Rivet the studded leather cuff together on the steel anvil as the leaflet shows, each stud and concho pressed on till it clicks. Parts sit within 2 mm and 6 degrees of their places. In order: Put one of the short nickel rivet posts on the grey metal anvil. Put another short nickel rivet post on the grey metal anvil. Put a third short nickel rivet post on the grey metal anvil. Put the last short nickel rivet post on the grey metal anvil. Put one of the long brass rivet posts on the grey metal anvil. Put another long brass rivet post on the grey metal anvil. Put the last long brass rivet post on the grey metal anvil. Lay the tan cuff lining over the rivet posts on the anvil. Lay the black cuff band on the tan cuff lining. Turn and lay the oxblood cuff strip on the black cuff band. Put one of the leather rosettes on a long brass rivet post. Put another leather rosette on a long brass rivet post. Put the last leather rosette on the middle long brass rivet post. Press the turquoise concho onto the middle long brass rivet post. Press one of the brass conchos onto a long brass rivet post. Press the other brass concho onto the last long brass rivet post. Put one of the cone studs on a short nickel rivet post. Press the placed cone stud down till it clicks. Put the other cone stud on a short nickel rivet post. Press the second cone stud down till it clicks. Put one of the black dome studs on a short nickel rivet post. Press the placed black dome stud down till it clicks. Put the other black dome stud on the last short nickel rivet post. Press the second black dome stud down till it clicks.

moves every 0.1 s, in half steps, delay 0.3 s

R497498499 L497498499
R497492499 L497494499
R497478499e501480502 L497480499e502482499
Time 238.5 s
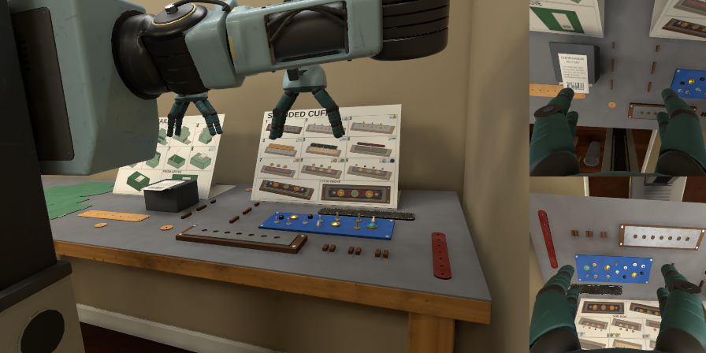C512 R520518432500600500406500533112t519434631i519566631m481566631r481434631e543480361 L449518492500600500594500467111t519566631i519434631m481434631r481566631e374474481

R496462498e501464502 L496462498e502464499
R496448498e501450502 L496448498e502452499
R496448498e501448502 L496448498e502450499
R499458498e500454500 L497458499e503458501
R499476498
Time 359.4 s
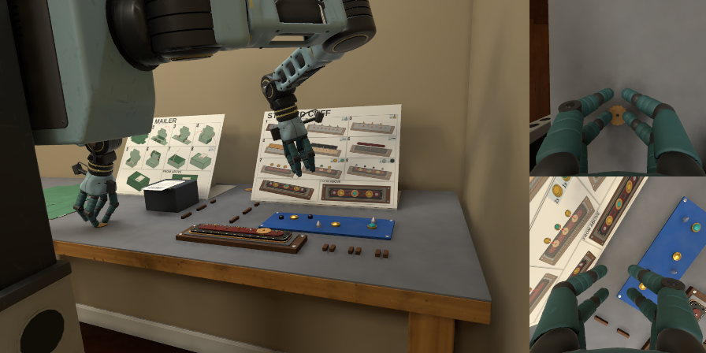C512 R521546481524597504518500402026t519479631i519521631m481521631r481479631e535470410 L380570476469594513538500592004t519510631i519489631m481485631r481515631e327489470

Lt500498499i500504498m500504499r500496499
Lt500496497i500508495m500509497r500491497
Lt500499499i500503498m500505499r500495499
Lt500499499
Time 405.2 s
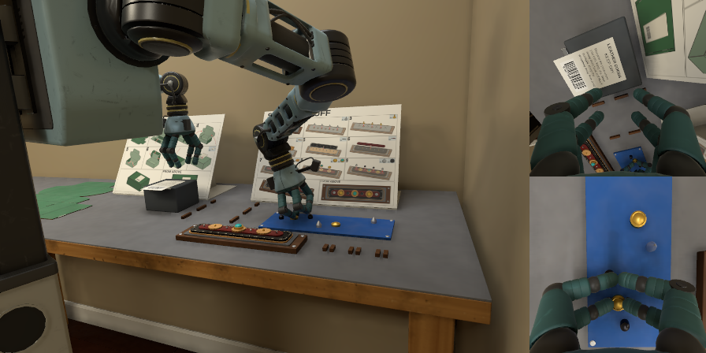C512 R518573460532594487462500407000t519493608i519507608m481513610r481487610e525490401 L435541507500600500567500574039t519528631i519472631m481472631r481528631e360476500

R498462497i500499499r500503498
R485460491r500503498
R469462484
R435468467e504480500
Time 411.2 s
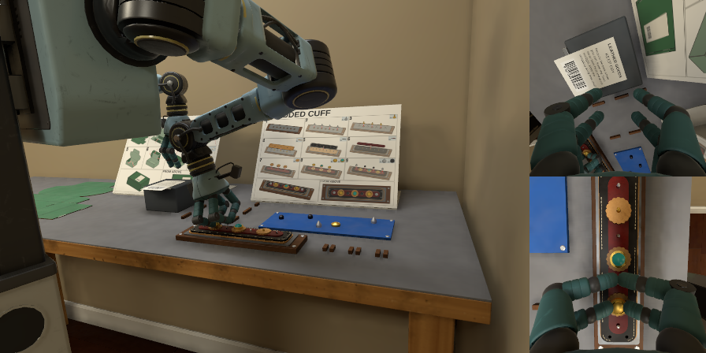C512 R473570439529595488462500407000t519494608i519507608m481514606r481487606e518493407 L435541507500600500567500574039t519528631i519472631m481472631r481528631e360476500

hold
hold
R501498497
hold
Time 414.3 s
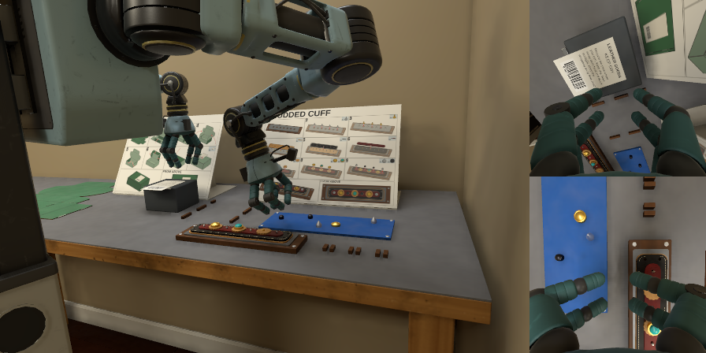C512 R509563441531594487462500407026t519479609i519521609m481521609r481479609e534483391 L435541507500600500567500574039t519528631i519472631m481472631r481528631e360476500

R616506506
R599510505
R572514503
R548516501
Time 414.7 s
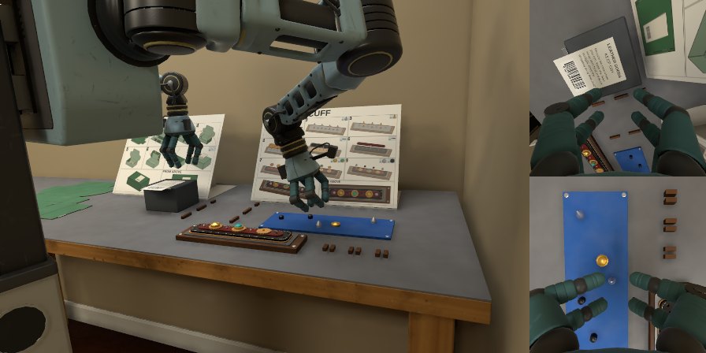C512 R531564443531594487462500408026t519479609i519521609m481521609r481479609e538481384 L435541507500600500567500574039t519528631i519472631m481472631r481528631e360476500

R525516499
R511516498
R502512499
R499508498
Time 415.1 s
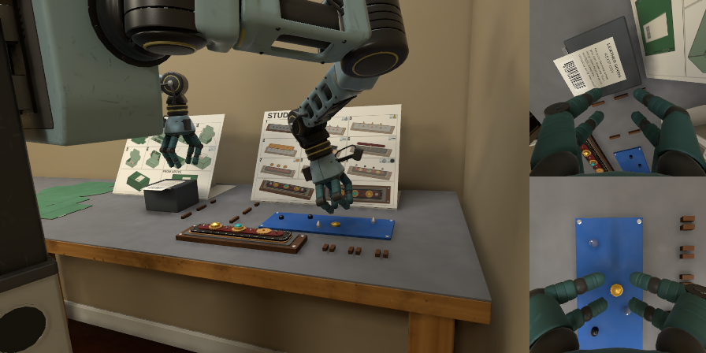C512 R541566443532594487462500408026t519479609i519521609m481521609r481479609e538482383 L435541507500600500567500574039t519528631i519472631m481472631r481528631e360476500

hold
hold
hold
hold
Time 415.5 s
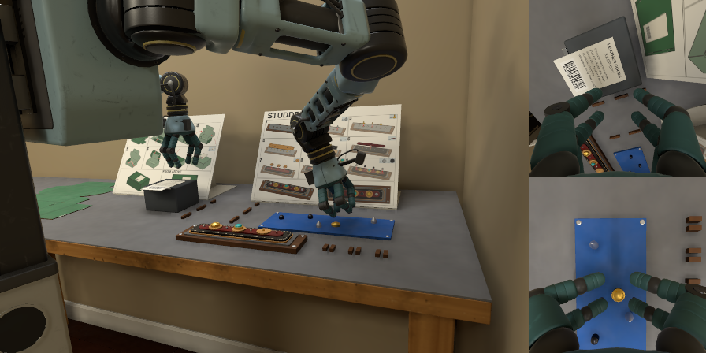C512 R541568444532594487462500407026t519479609i519521609m481521609r481479609e538483383 L435541507500600500567500574039t519528631i519472631m481472631r481528631e360476500

hold
R501512497
R502522496e495508508
R501528494e495508508
R501522497
R501516497
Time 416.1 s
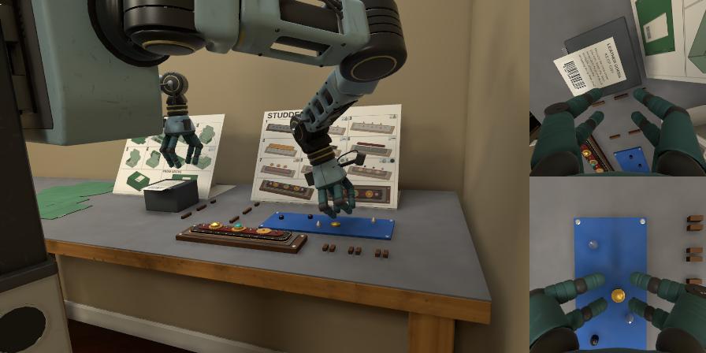C512 R541570443532594487462500408026t519479609i519521609m481521609r481479609e538484383 L435541507500600500567500574039t519528631i519472631m481472631r481528631e360476500

R499510498
R499506498
hold
hold
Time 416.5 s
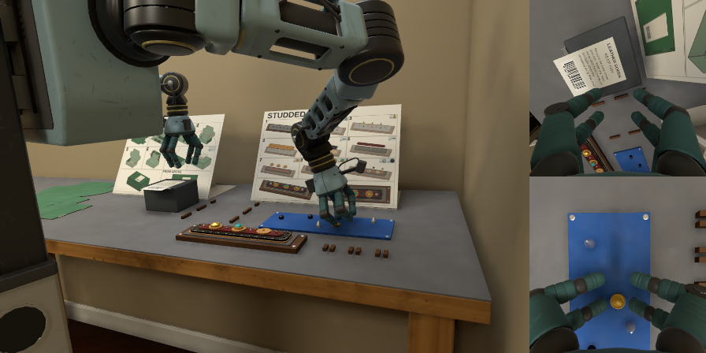C512 R541573443532594487462500407026t519479609i519521609m481521609r481479609e537485384 L435541507500600500567500574039t519528631i519472631m481472631r481528631e360476500

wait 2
Rt500505500i500495500m500495500r500505500
hold
Rt500505500i500495500m500495500r500505500
Rt500505500i500495500m500495500r500505500
Rt500505500i500495500m500495500r500505500
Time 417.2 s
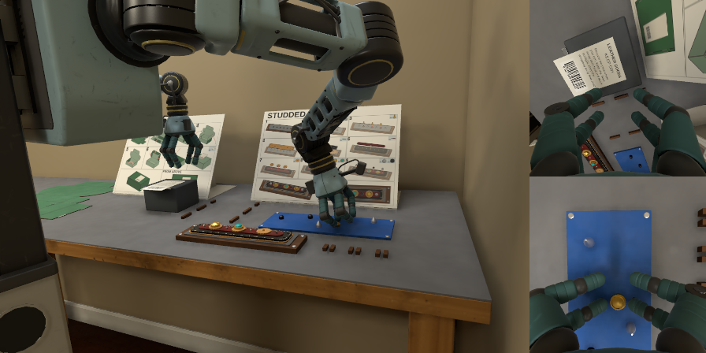C512 R541573443532594487462500407021t519481609i519519609m481519609r481481609e537485384 L435541507500600500567500574039t519528631i519472631m481472631r481528631e360476500

Rt500505500i500495500m500495500r500505500
Rt500505500i500495500m500495500r500505500
Rt500505500i500495500m500500499r500501499
Rt500505500i500495500m500500499
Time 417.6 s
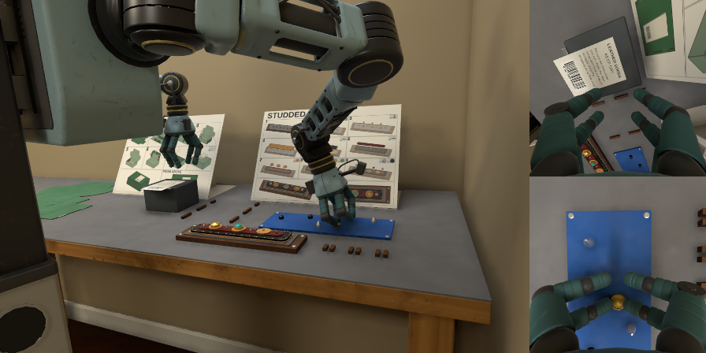C512 R541573443532594487462500407009t519488609i519513609m481513609r481487610e537485384 L435541507500600500567500574039t519528631i519472631m481472631r481528631e360476500

Rt500504500i500495500
Rt500500499i500499498m500496498r500504497
Ri500499498r500504498
hold
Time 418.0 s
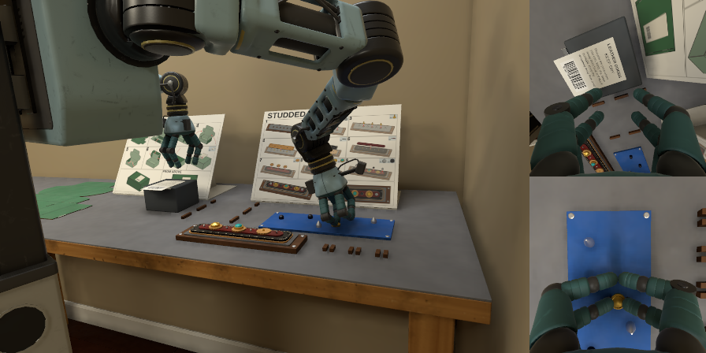C512 R541573443532594487462500407000t519494609i519507609m481513610r481487610e537485384 L435541507500600500567500574039t519528631i519472631m481472631r481528631e360476500

Rt500501499i500498498m500494497r500505497
Rt500503498i500495496m500491495r500509495
Rt500504497i500494495m500490493r500510493
Rt500501500i500499499m500494497r500506497
R501498497t500499501i500501501m500496498r500504498
R501494497
R501486497i500500499
R499478498t500501499i500498499m500495497r500506497
R498468497t500503497i500495496m500492494r500509494
R497462495t500504497i500494495m500490493r500510493
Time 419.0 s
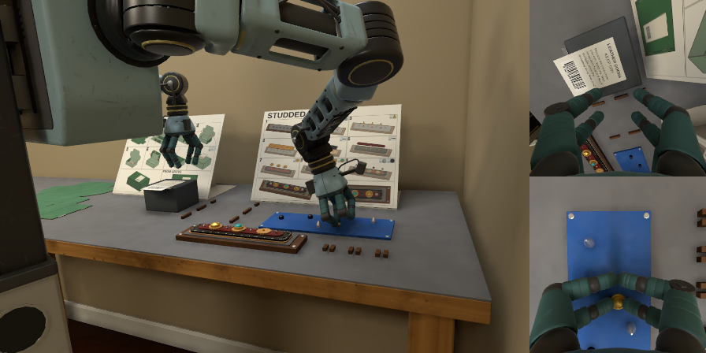C512 R541573443532594487462500407000t519493609i519507608m481513610r481487610e537485384 L435541507500600500567500574039t519528631i519472631m481472631r481528631e360476500

R489460493t500502499i500497498m500492495r500508495
R474464488t500499501i500501501m500496498r500504498
R443470476
R415474465r500504497
